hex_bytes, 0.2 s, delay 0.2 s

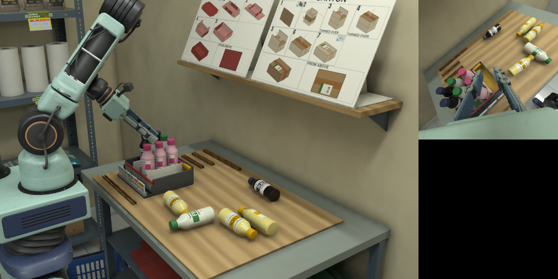R -196 505 1433, 70 71 10, 9 5 -99, 32. Base. Camera 726, 0 34 94, 100 1 0

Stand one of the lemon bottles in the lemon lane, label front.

93F9978DC7AF6888DDC47800800800
